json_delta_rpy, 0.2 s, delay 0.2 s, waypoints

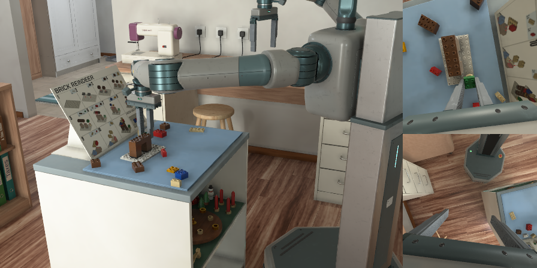R 507 -127 330, 0 0 -100, 0 100 0, 128. L 598 474 58, 0 0 -100, 96 28 0, 30. Camera -719 1439 685, 67 -65 -36, -70 -72 -2

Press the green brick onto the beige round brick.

{"right": {"position": {"x": -1.0, "y": -0.4, "z": 0.4}, "rotation": {"roll": 0.0, "pitch": 0.0, "yaw": -0.4}}, "left": {"position": {"x": -0.7, "y": -0.3, "z": -17.9}, "rotation": {"roll": 0.0, "pitch": -0.1, "yaw": 0.0}, "grip": 0.01}}
